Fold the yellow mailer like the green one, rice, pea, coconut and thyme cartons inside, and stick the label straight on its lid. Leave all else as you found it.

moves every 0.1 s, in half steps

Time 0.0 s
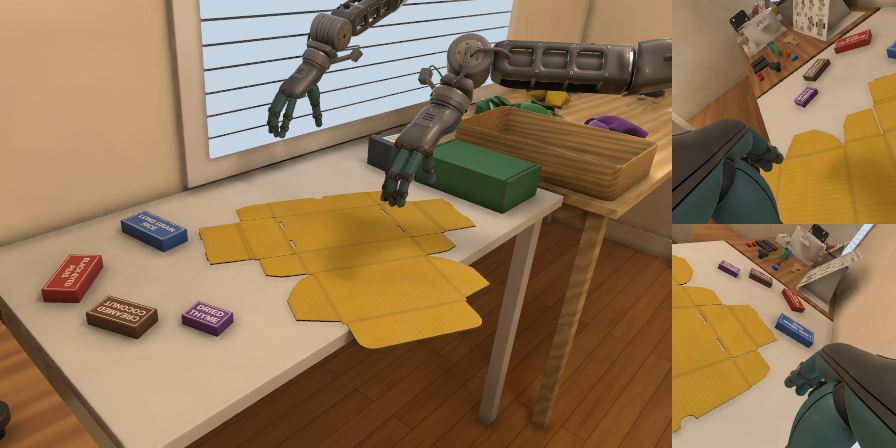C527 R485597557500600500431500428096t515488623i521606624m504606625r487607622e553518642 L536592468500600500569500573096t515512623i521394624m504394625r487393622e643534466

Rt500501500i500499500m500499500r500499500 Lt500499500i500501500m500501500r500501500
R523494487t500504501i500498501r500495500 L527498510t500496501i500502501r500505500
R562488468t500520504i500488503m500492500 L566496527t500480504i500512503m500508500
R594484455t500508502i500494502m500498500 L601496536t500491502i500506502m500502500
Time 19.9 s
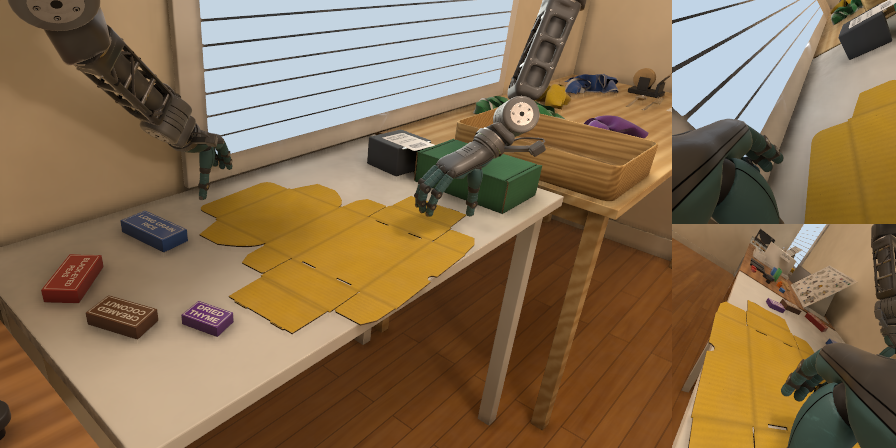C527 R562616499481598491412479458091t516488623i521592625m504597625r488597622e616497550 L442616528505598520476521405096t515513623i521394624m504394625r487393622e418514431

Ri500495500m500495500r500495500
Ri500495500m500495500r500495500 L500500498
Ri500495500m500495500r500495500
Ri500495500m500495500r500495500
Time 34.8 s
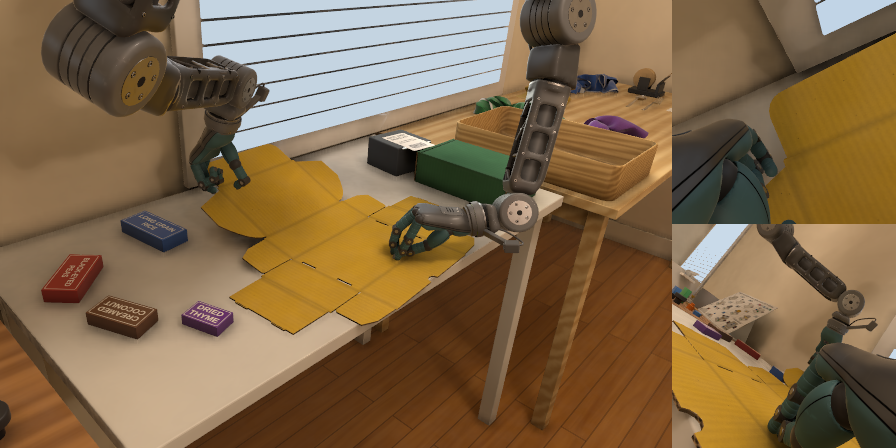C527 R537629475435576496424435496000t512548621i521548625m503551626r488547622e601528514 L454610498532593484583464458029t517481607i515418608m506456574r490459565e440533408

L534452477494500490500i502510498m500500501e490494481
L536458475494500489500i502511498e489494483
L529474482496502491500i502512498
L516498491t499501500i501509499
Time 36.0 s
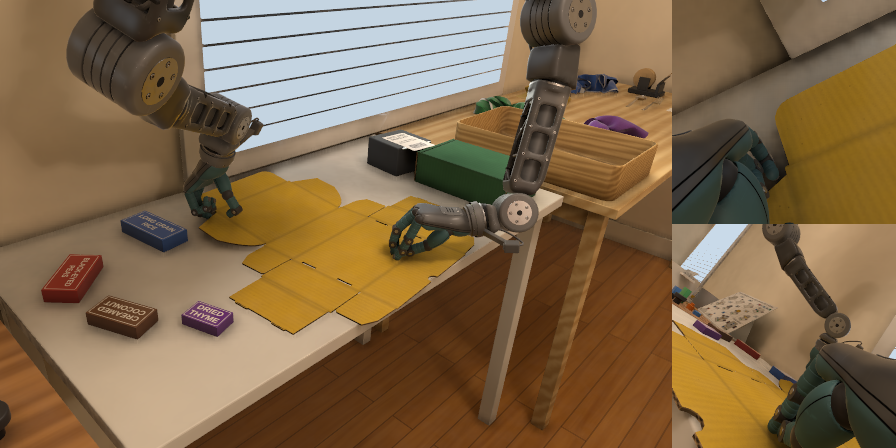C527 R537629475435576496424435496000t512548621i521548625m503552626r488547622e601528514 L449630501528595486585468457028t516483607i516424608m506456574r490460566e443535415

L509524496
L520508492
L530504486
L530504486
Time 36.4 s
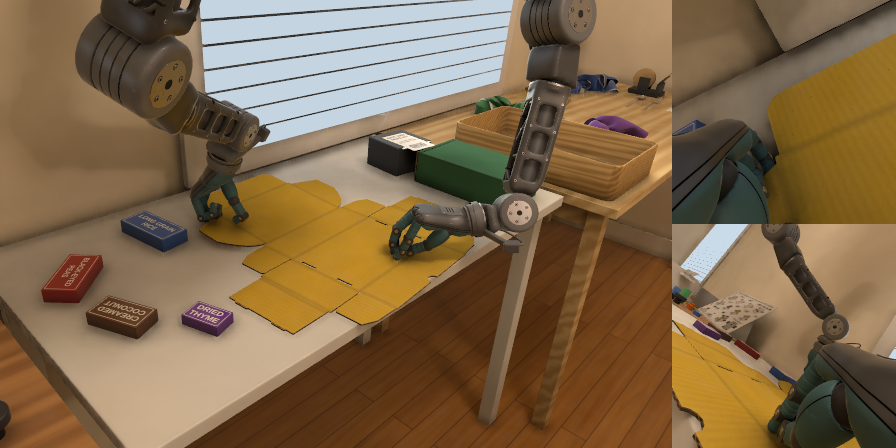C527 R537629475435576496424435496000t512548621i521548625m503552626r488547622e601528514 L453631500527595486585470457028t516483607i516423607m506456575r490460566e446535415

L521502490
L512504492
hold
hold
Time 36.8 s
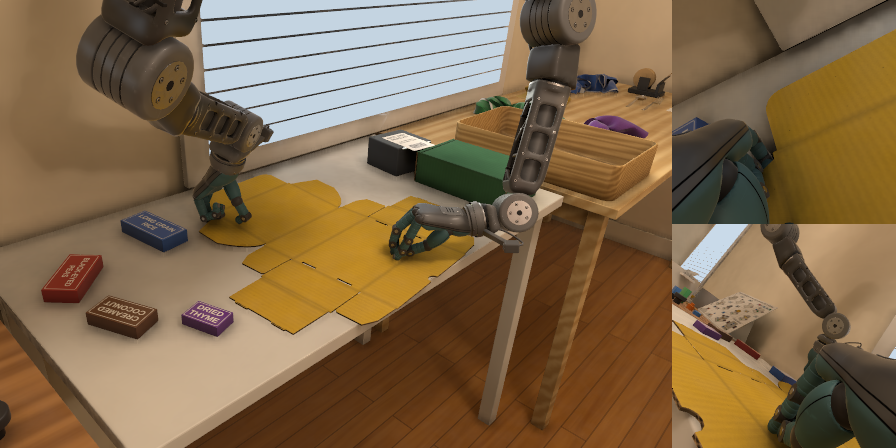C527 R537629475435576496424435496000t512548621i521548625m503551626r488547622e601528514 L453631500527595487585470457029t516483607i516422607m506456575r490460566e446536414

L510472490497500495500i500503501m500501499
L511440486494500490500
L512422484494500489500
L516420481494502489500i501504499e471486471
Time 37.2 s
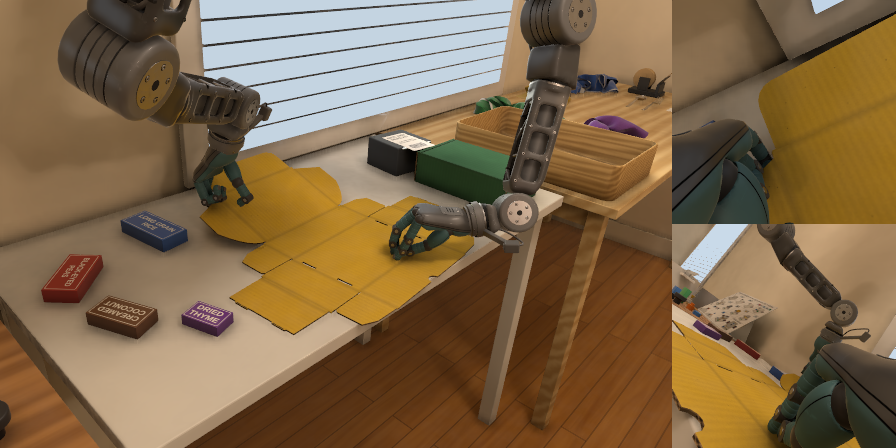C527 R537629475435576496424435496000t512548621i521548625m503552626r488547622e601528514 L455619498532593484583464458028t516483607i516422609m506457574r490460566e443535410

L521422478494500489500
L521430478494500490500i501504498
L514456485495500493500i500504498
Li500504498
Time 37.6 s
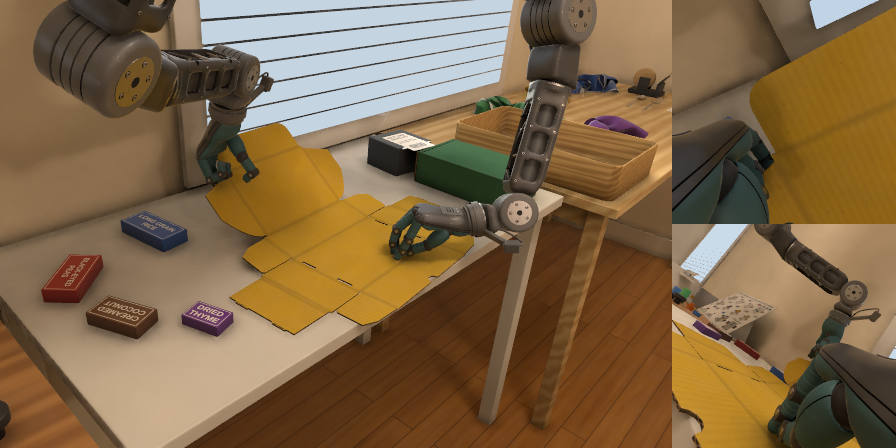C527 R537629475435576496424435496000t512548621i521548625m503552626r488547622e601528514 L459607494538591481581458459028t516483607i516423608m506457573r490460566e440532405

Li500504498m500499501
hold
L501494496i500504498
L514470481
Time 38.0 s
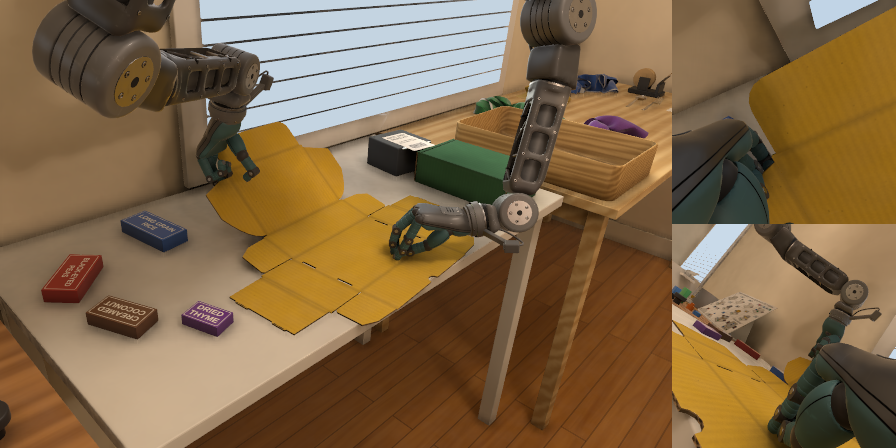C527 R537629475435576496424435496000t512548621i521548625m503552626r488547622e601528514 L460606494538591481581458459028t516483607i516423608m506457574r490460566e439532405

L530444464498502498500
L542434448500506500500i500504498m500499501
L545440442503514505500t500501500i500502498e488484452
L548454439506522510500
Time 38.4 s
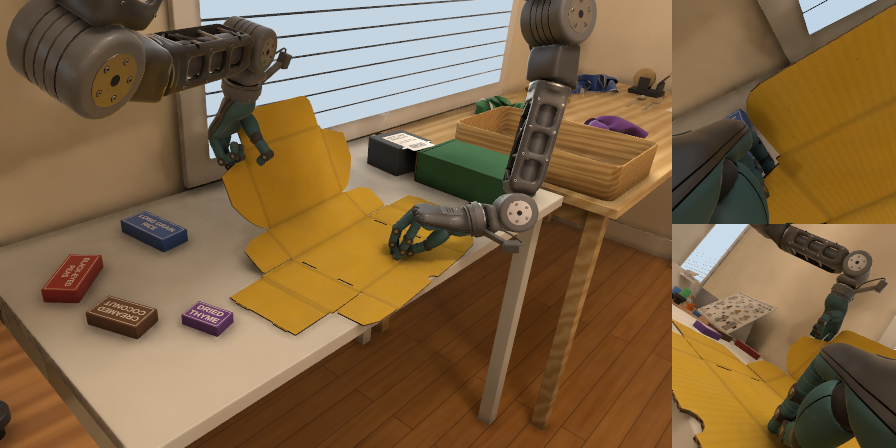C527 R537629475435576496424435496000t512548621i521548625m503552626r488547622e601528514 L468593483534592480579460453028t516483607i516425606m506456575r490460566e438530396

L543464442508528512500t499504503i498496504
L544472440508530512500t499504504i498496506
L541476441510532510500i498496506
L543478442509534508500t500502502i499498503m500501500
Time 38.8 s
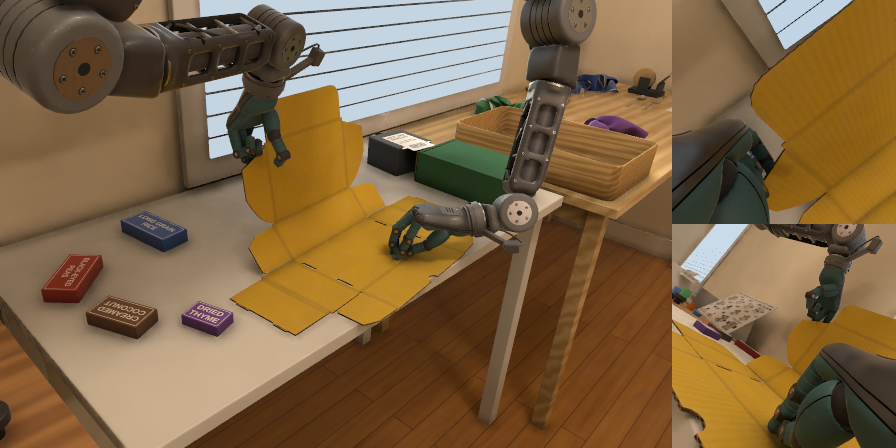C527 R537630475435576496424435496000t512548621i521548625m503552626r488547622e601529514 L476587471521596480569471433036t515487611i515417613m506456575r490460566e436526386

L543480444507536508500e486474462
L542488448503538503500
L539496451502538500500i500502500
L541500452500536500500i500503500
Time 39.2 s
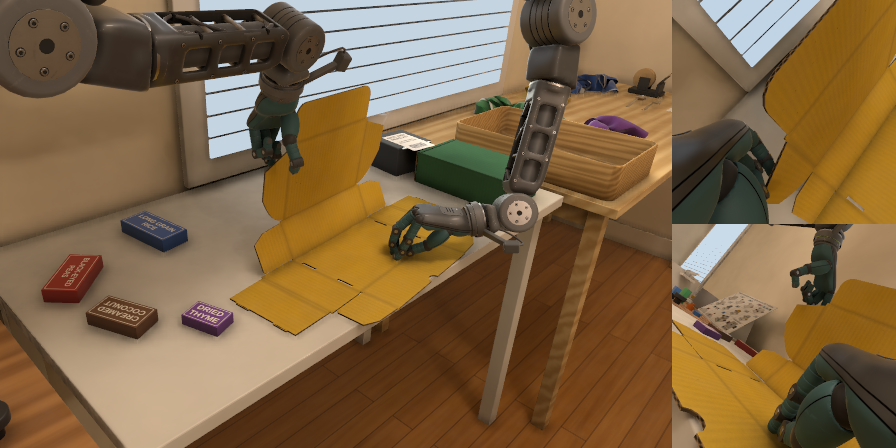C527 R537630475435576496424435496000t512548621i521548625m503552626r488547622e601528514 L485585460513597478549475416037t515488611i514416613m506457575r490460566e434521378

L541502452500536500500
L536508457498538498500i501503499
L528514463498538498500i501503499
L526516467500536500500e487486495
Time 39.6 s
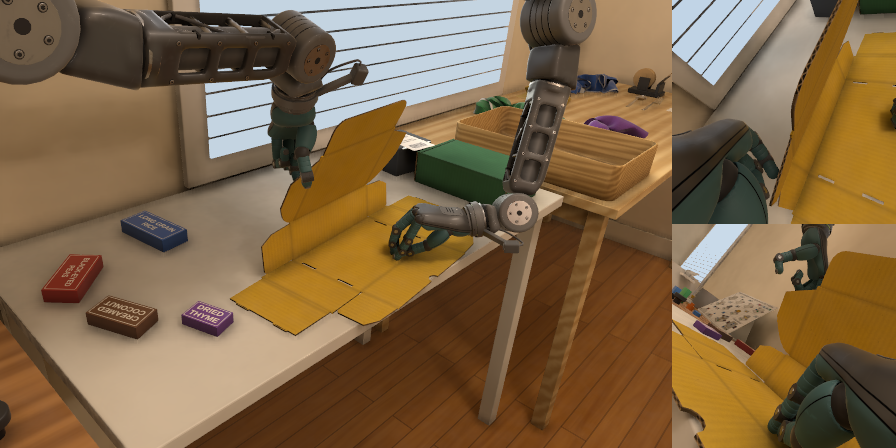C527 R537630475435576496424435496000t512548621i521548625m503552626r488547622e600528514 L492587452506597475524474406035t515488611i515419613m506457575r490460566e433517374

L525518469500536500500
L522522472500538500500
L520526474500538498500
L518530473500538498500
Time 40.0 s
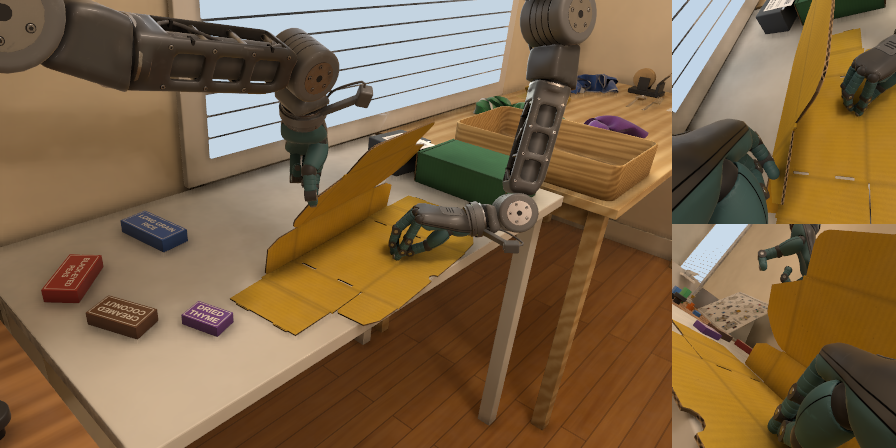C527 R537630475435576496424435496000t512548621i521548625m503552626r488547622e600528514 L497592446499597475497475403035t515488611i515420612m506457575r490460566e431515374

L515532477498538500500
L512534484498536500500
L510534490500536500500
L505536495500538500500i500499500
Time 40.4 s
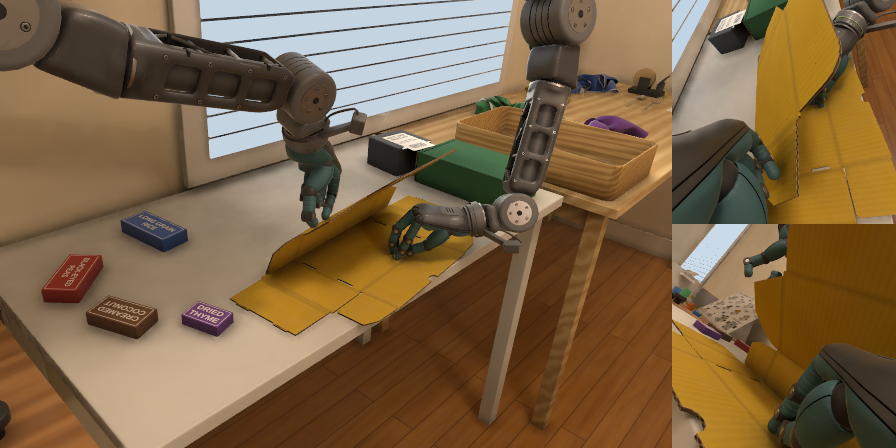C527 R537630475435576496424435496000t512548621i521548625m503552626r488547622e600528514 L499599443492597475471474408035t515488611i515420612m506457575r490460566e429515376

L502534500500538500500i500498500e480504535
L497528514500536498500
L493524523500536498500i500498500
L492522529500538500500i500498500
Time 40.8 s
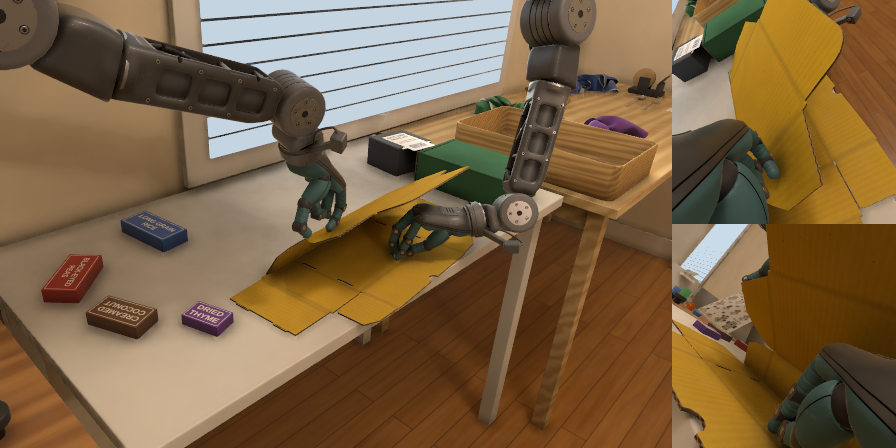C527 R537630475435576496424435496000t512548621i521548625m503552626r488547622e600528514 L499605446486597479447475419035t515488611i515420612m506457575r490460566e425516384

L488516528500534500500
L475488521498508500500
L464460513498482500500i500498501
L466454505500468500500
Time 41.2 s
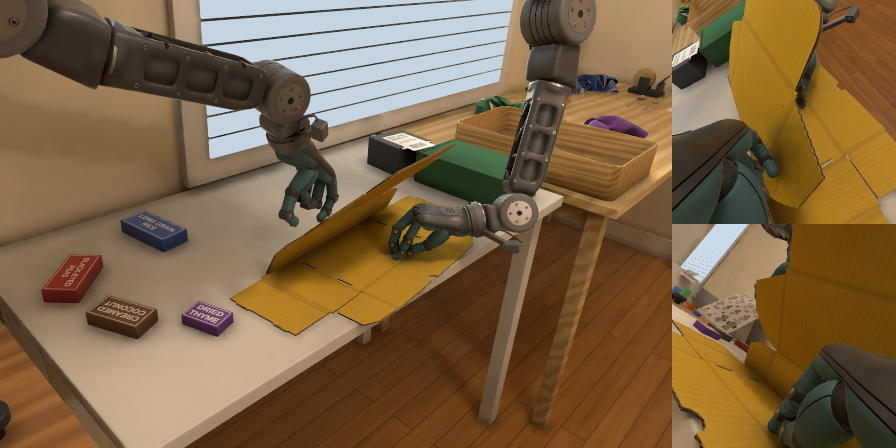C527 R537630475435576496424435496000t512548621i521548625m503552626r488547622e600528514 L493601450486597479446474420036t515488611i515417612m506457575r490460566e421514388

L472460504500464500500i500499501
L477466503500464500500
L478468506500464502500i500501500
L474474515500464502500
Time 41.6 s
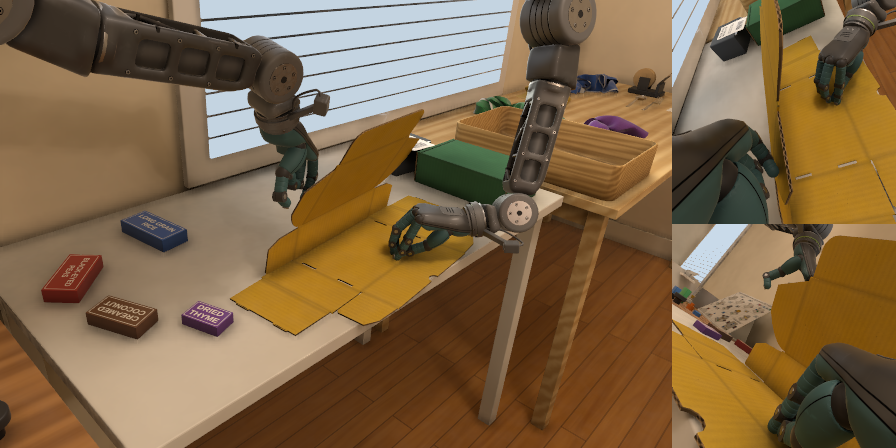C527 R537630475435576496424435496000t512548621i521548625m503552626r488547622e600528514 L489593451492597475469474408036t515488611i515417613m506457575r490460566e422511381

L468480524500464500500e499496496
L465486529500464500500
L462488533500466500500i500501499
L448498542500470502500i500502499
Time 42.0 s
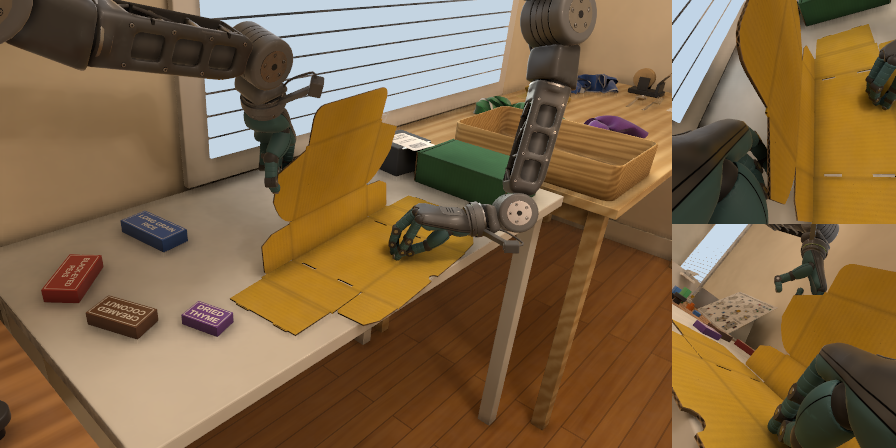C527 R537630475435576496424435496000t512548621i521548625m503552626r488547622e601529514 L481590458499597474493474404036t515488611i515418612m506457575r490460566e422511380

L434508549500476502500
L425522543500490500500i500500501
L426530529500502500500
L450522514
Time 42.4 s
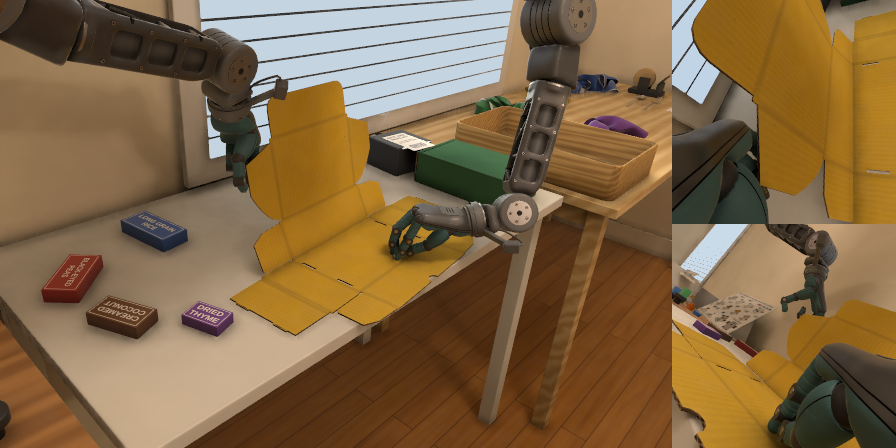C527 R537630475435576496424435496000t512548621i521548625m503552626r488547622e601529514 L466595465500596474499474404036t515488611i515418613m506457575r490460566e419509383

hold
L498500500i500500499
hold
R498508502 L495502495502500500500
R498490502 L477508464508500500500e495468464
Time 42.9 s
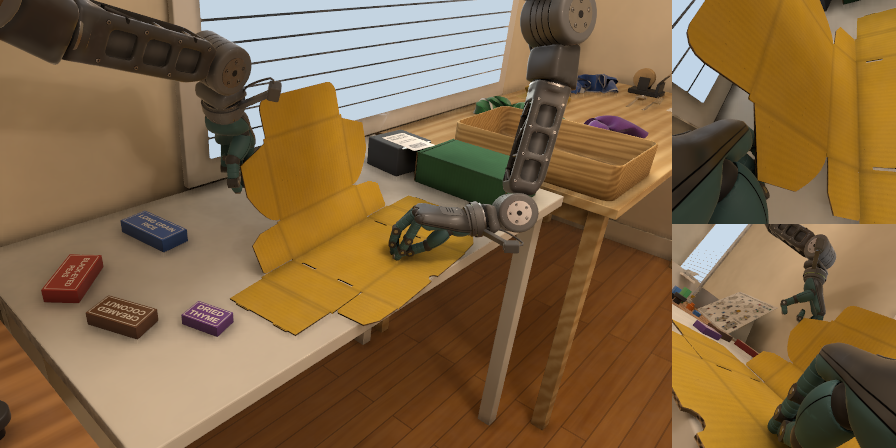C527 R537629475435576496424435496000t512548621i521548625m503552626r488547622e601528514 L465596465500597474499474403036t515488611i515418612m506457575r490460566e418508382

R497470503 L463516433514500501500t500495495i501505495
R496454501t504501500i500498499m501497498r500504500 L479518420518496502500
R495450503t504502500 L514518427520494502500t500498500i500502500m500500499
R494452509500496502500t504503500r500503500 L553520442524490503500t501491498i501508498m500500497r500499498
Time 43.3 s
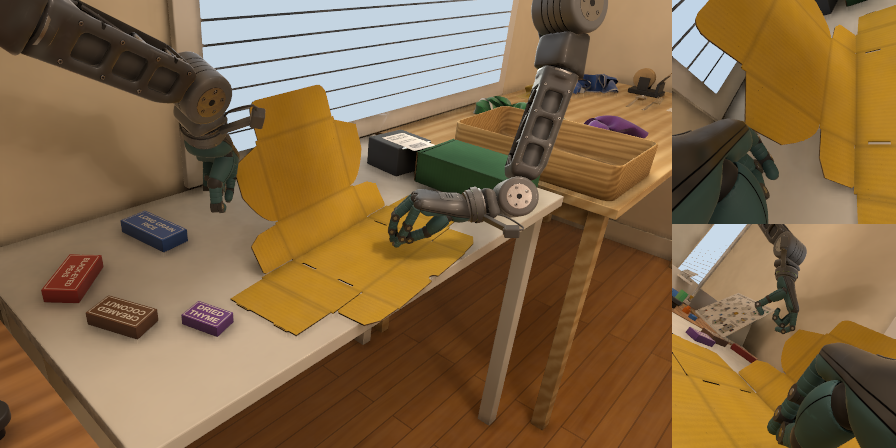C527 R536622475436577496423436496000t512546622i521547625m503551626r488550622e607523519 L462599451499599486501486401029t515484608i516423608m506457574r490460566e421499368

R487454512499494504500t504504499i499497499 L579522456527484506500t500499499i500501499m500499500r500499500
R483456515500492502500t504503499i499498499 L592530473529482506500m500500501r500500501
R481456512500492502500 L592534489529482506500e568558488
R480456516500492502500m501496498 L591540505529482506500e571568505
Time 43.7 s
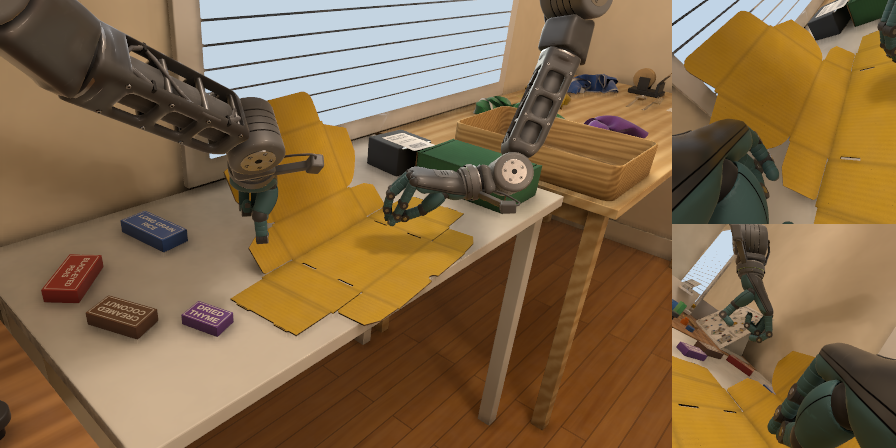C527 R532612478436576493424435492000t512547622i521548625m503551626r488551622e611518526 L479605445496600506514506401027t515482607i516424607m506457574r490460566e434507361

R481456514500492502500t503497501i501501500m501498499 L593540516527484506500t501501500
R483456515499492504500e504478540 L594540518523486505500
R481456514499492504500m500499499e502480539 L592538518522486505500
R478456516500492502500t502497500i501502500 L593534516518488504500
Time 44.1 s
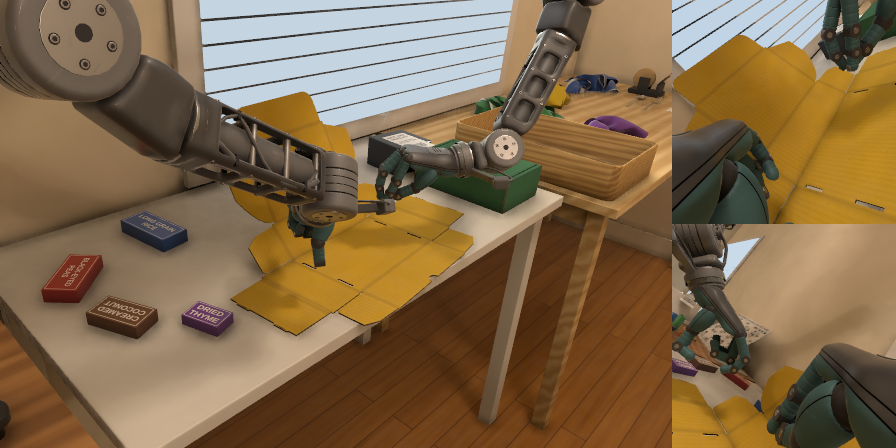C527 R528603481435575489426434488000t512545622i522547625m504552626r488551622e613513534 L499613449491597523524525406028t516483607i516424607m506457574r490460566e451521365

R481456514500492502500 L598530511516490503500
R483456515500494502500t501497500i501503501 L599528507516490503500
R481456514500494502500 L598526503514492503500
R481456514500492502500 L598524499512492503500
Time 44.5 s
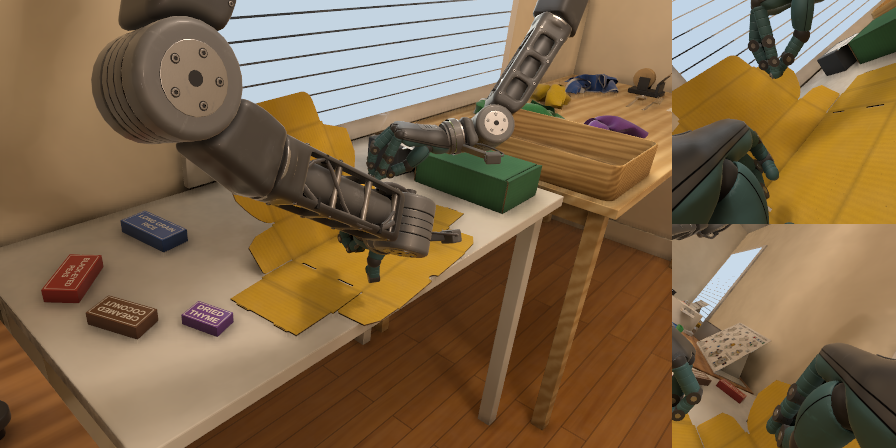C527 R524593484435574486427433484000t512545621i522547625m503551626r488551622e614508541 L519619452486593533531536412028t516483607i516424607m506457574r490460566e470531372

R480458516499492504500i501503501 L599522495512492503500
R483458515500492502500 L600520493512492503500
R483458513500492502500t500497501i501503501 L592518491510494502500
R488474508 L559510494
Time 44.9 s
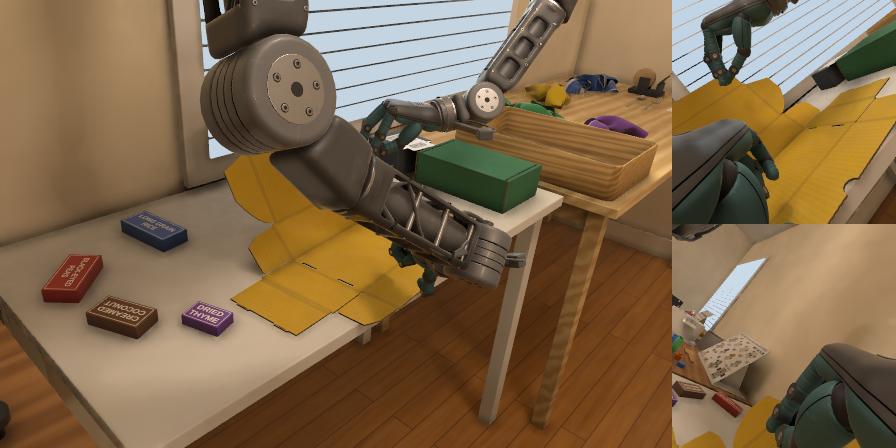C527 R520584487435574482429432480000t512545621i523548625m503551626r488551622e614503547 L540623451483590540535544417028t516483607i516424607m506457574r490460566e490535381

R493492503
R496500499
hold
hold
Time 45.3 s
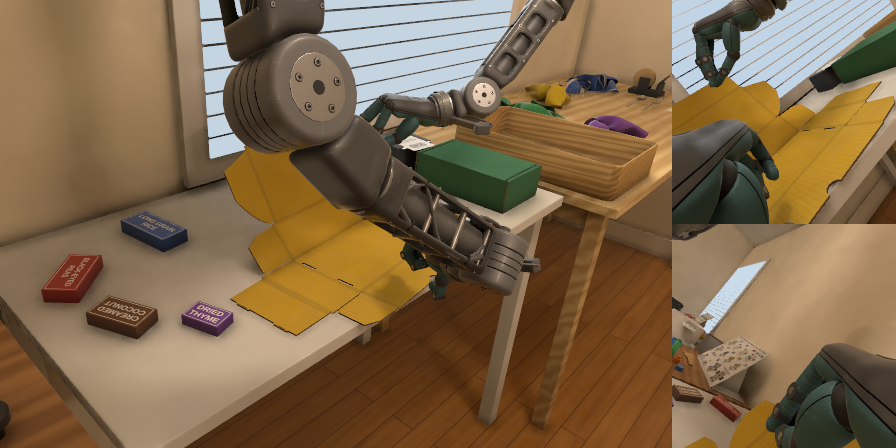C527 R519583487435573481430432480000t512544621i523549625m503551625r488551622e614502548 L543623450482590540535544417028t516483607i516424607m506457574r490460566e493535382

hold
R466506525
R432512551500498500500
R412514565
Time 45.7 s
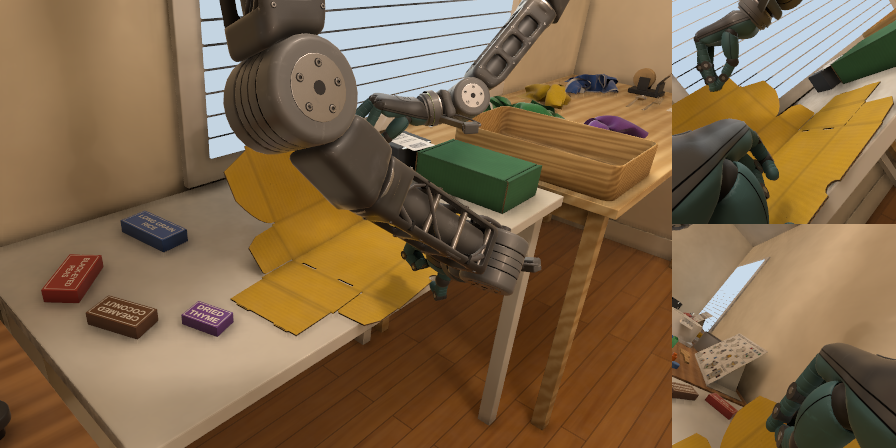C527 R513584492435573481430432479000t512544621i523549625m503551625r488551622e611504549 L543623450483590540535544417028t516483607i516424607m506457574r490460566e493535382

R415514561500498500500
R420516556500498500500
R425518555500498500500
R441522545
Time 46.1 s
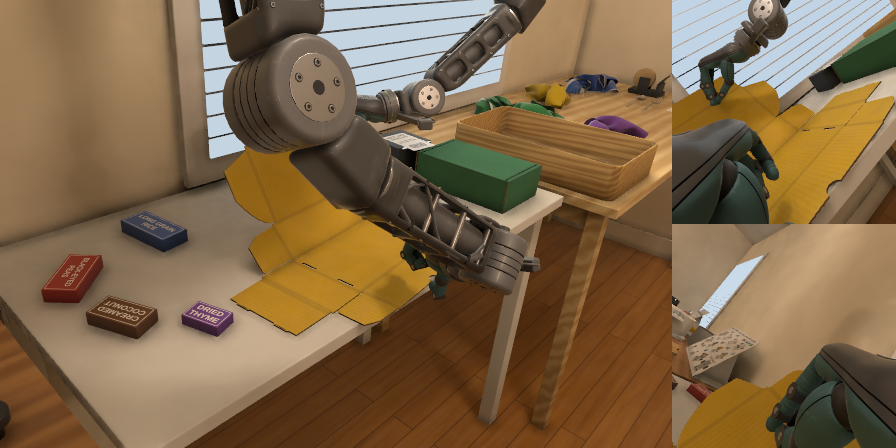C527 R496588505435573479430432478000t512544621i523549625m503551625r488551622e602510553 L543623450482590540535544417028t516483607i516424607m506457574r490460566e493535382

R461526530
R471528522
R468528524
R468528526 L500500500
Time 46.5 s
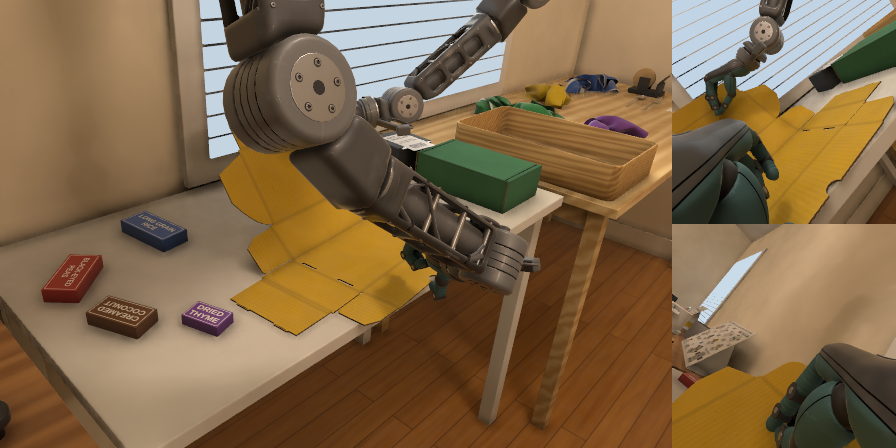C527 R488593511435573479430432478000t512544621i523549625m503551625r488551622e596515554 L543623450483590540535544417028t516483607i516424607m506457574r490460566e493535382

R471526522i500501500
R483516515
hold
hold
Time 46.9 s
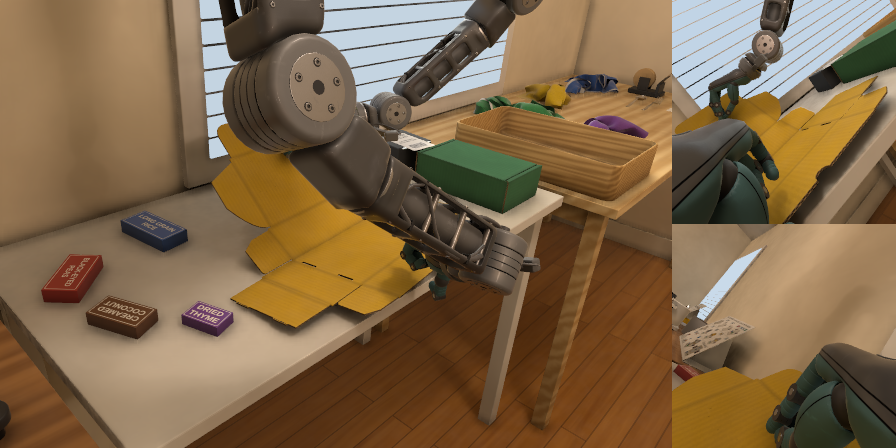C527 R484597514435573479430432478000t512543621i523547625m503551625r488551622e592517554 L543623450483590540535544417028t516483607i516424607m506457574r490460566e493535382

hold
R493512505
R488520510i501503501m500499500
R488516508
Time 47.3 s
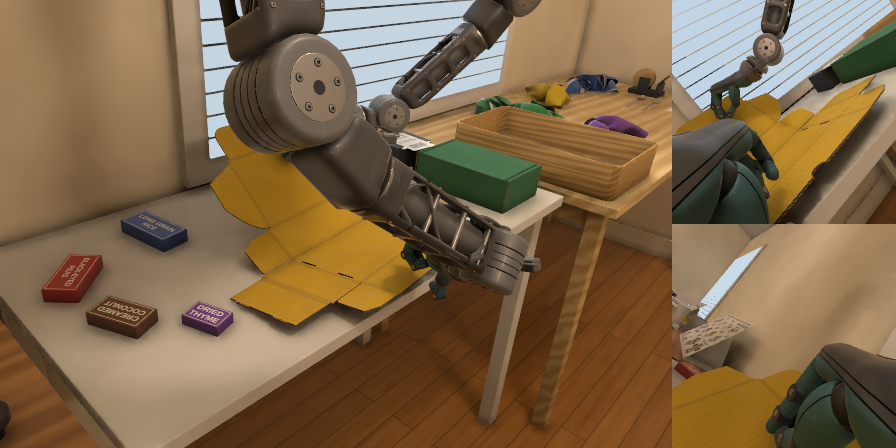C527 R483599515435573479430432478000t512543621i523547625m503551626r488551622e590519554 L543623450483590540535544417028t516483607i516424607m506457574r490460566e493535382

hold
hold
R500500500
L497502503
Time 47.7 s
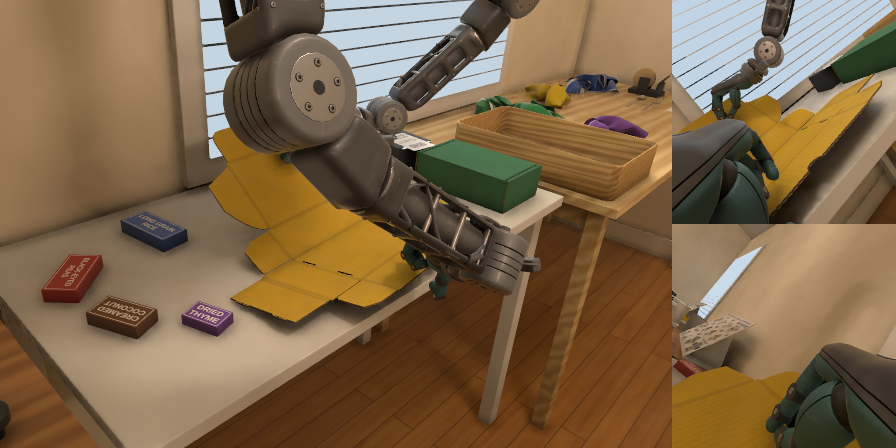C527 R482600515435573479430432478000t512543621i523548625m503551626r488551622e589519554 L543623450483590540535544417028t516483607i516424607m506457574r490460566e493535382

Rm500499499 L486514515500496500500
L473524529500494500500
L468518532
Ri500501500 L470506524
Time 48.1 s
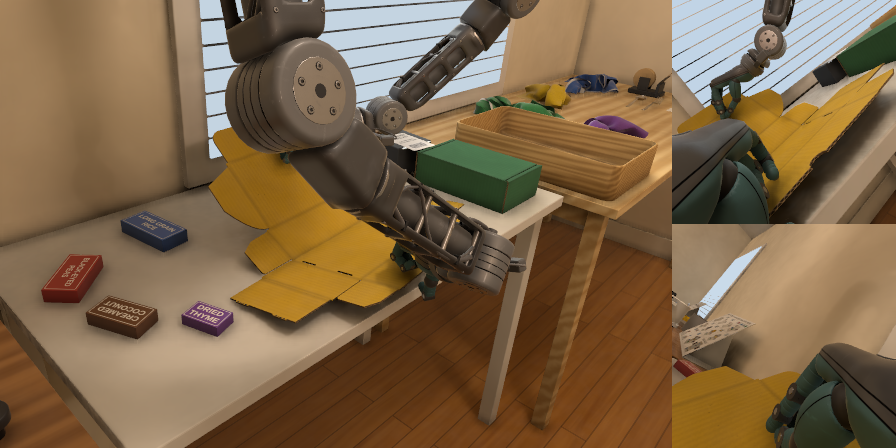C527 R482600515435573480430432478000t512543621i523548625m503551625r488551622e589519554 L538627455482590540537544418028t516483607i516424607m506457574r490460566e492536385

Rt500500501m501498499 L473500519
R505502497500498498500 L476500517
R532510482504494489500 L485500513
R563520465509490477500e527476510
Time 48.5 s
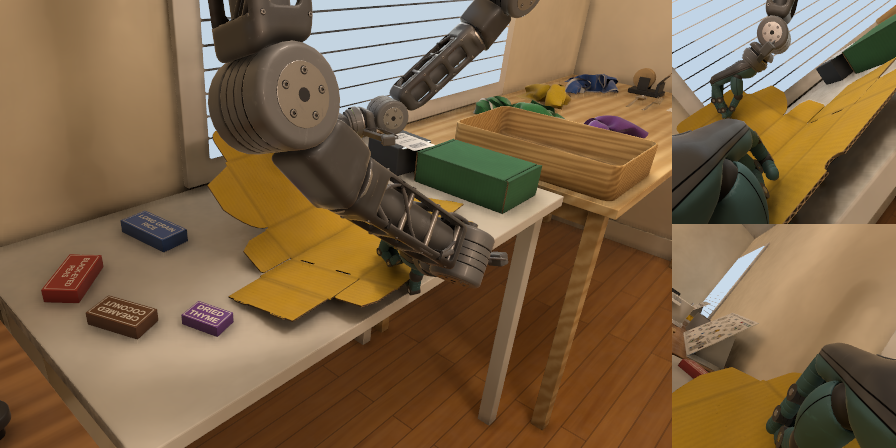C527 R484601514438575479429434476000t512543622i522547625m504551626r488551622e590518554 L533627458482590540537544418028t516483607i516424607m506457574r490460566e489536385

R582526454512486472500
R581526456513486470500
R579526456513486470500
R577528457513486470500
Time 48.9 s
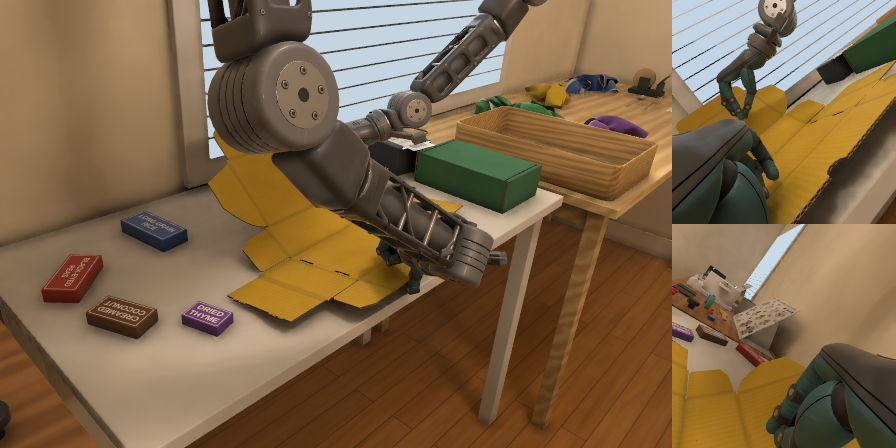C527 R502607504457588482419453464000t512543622i522547625m504551626r488551622e597513554 L534627459482590540537544418028t516483607i516424607m506457574r490460566e489537385

R568534461512482474500
R556540467511478478500
R545546473512476480500
R538552477512474482500
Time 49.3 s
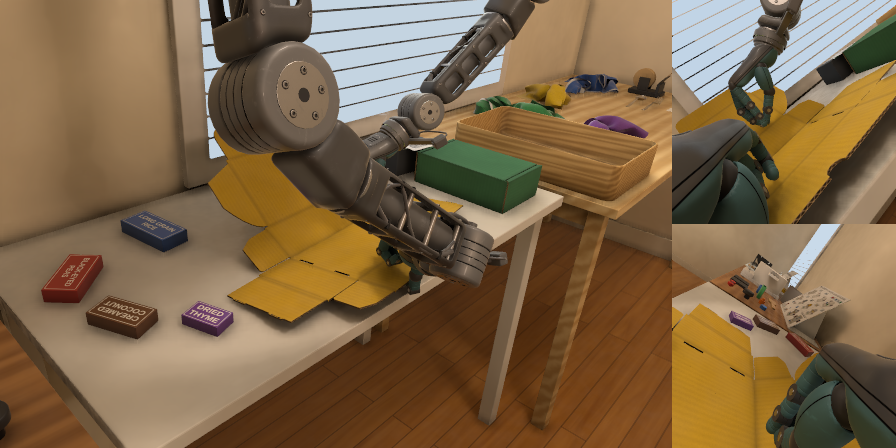C527 R515615497475596485419471448000t512543622i522547625m504551626r488551622e598513555 L534627459482590540537544418028t516483607i516424607m506457574r490460566e489537385

R535554481510472484500
R527554487509474486500
R518552492506484491500i501503501
R507548495
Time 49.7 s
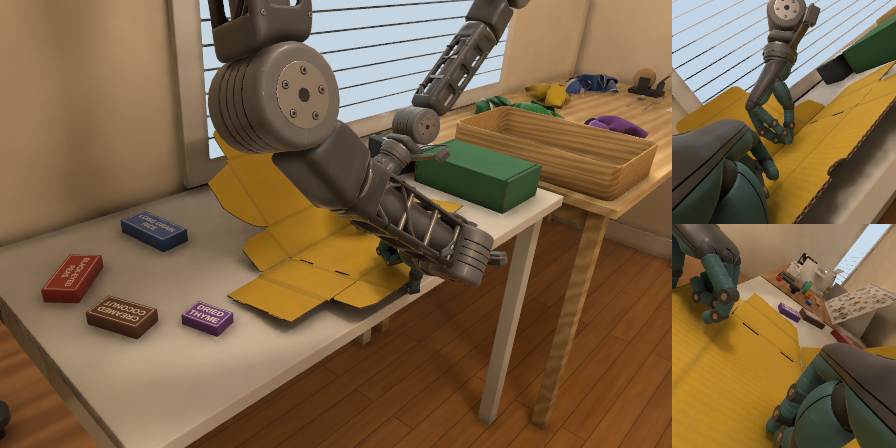C527 R522627495487598489427483434000t512543622i523547625m504551626r488551622e588516558 L534627459481590540537544418028t516483607i516424607m506457574r490460566e489537385

R500530498
Rt502511495i499495497m500495497 Lt500499499
Rt504523488i497487493m501491495
Rt506529484i497484491m501489495 Lt500498498
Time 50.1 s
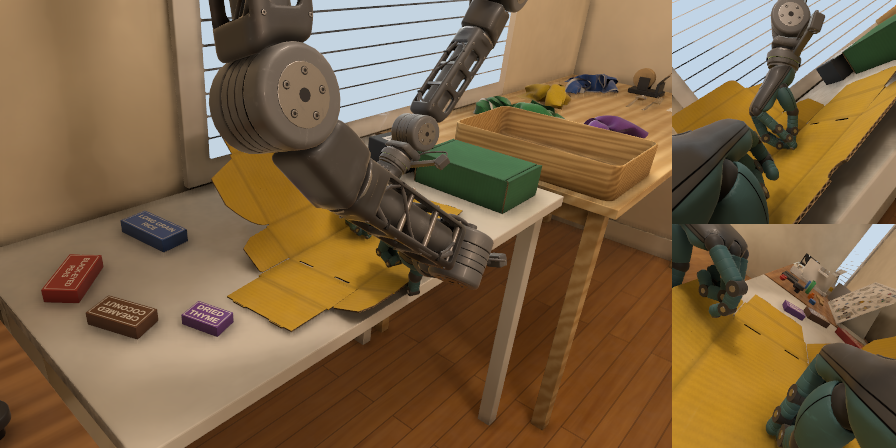C527 R522629494487598488428482433000t511546621i521545624m504551624r488551622e586518558 L533627459481590540537544418029t516484608i516424607m506457574r490460566e489537386

L500494500t500497498
L492484510497496497500
Rt508527486 L481474520493494496500e476498487
L471468529487490493500
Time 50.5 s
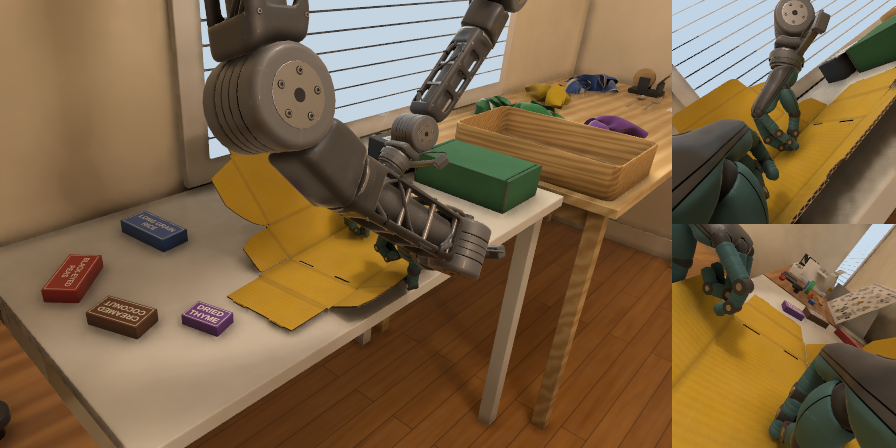C527 R521629494486598488428482433000t511548620i519545623m504551625r488551622e586518558 L532625460482591537539542418028t516483607i516424607m506457574r490460566e487536384

Ri500486492 L464468533482484490500t499498498
Rt509526486i500485492 L460474532478482487500
L460482532476484487500
Rt507522488i500488494m501490496 L458490534475484484500
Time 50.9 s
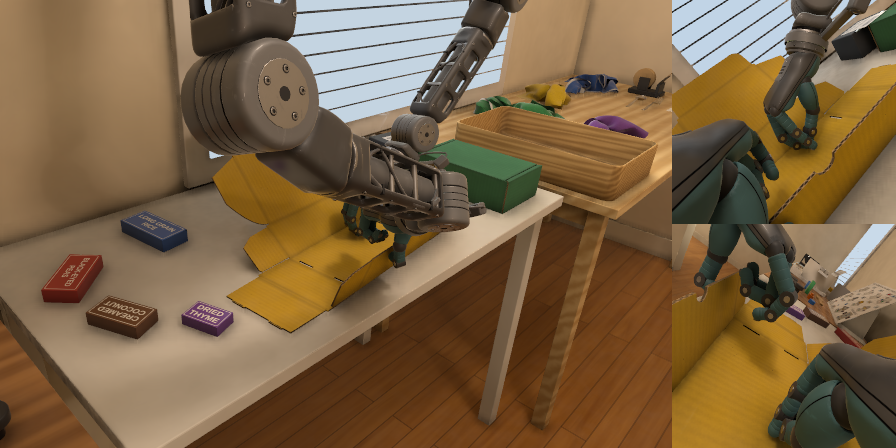C527 R521629494486598488428482433000t511549621i520545623m504552624r488551622e586518558 L525620465487597522551526418027t516482606i516424607m506457574r490460566e484535380

Rt505515492i501492496m500493497 L456496533475484484500
Rt504507496i502497499m500495499 L454504533477486485500
Rt503498500i501502501m501498501 L456510531479488485500
Rt500492502i499507503m501500502 L461516530482494488500
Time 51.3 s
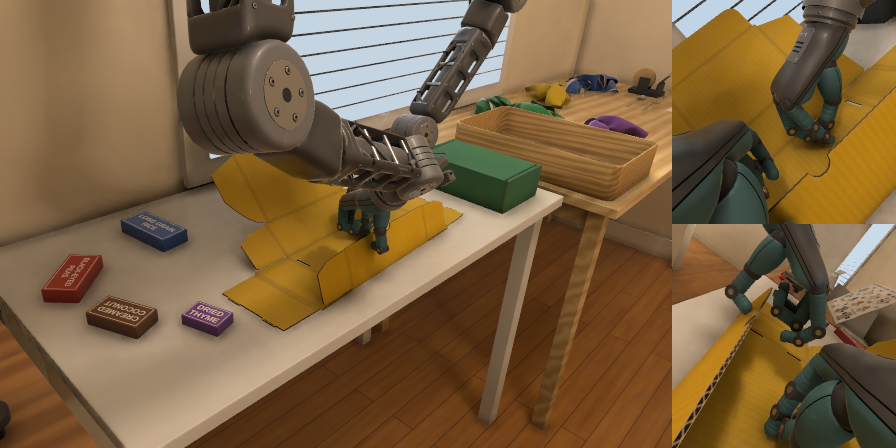C527 R521629494486598488428482433000t513549620i523544623m503551624r488551622e586518558 L517621470497600504561505421027t516482606i516424607m506457574r490460566e483535381

Ri500505502 L466520525486498491500
L476516515491500494500
Rt500495501
hold
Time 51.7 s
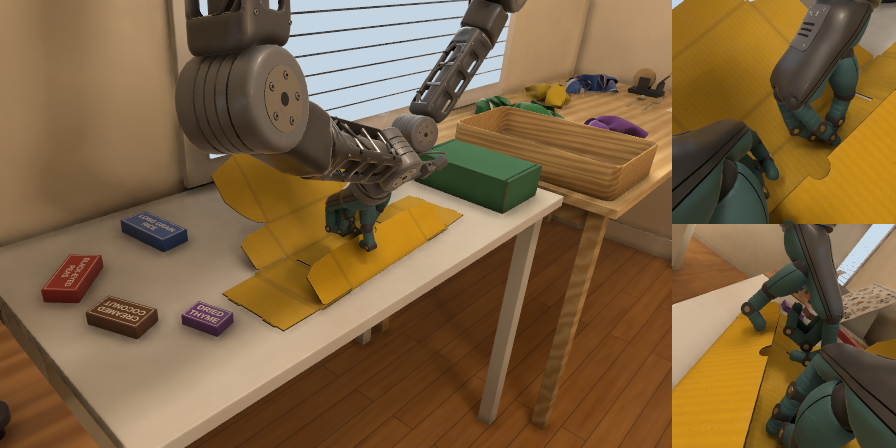C527 R521629494486598488428482433000t513547620i522546624m503551624r488551622e586518558 L513624473502600498562497421027t516482606i516424607m506457574r490460566e482537383

Ri502505502
Rt500495502 L498500498502500502500t499500499
Rt499495501m499501502 L513486486507500508500
Ri502505502 L531470472514502511500
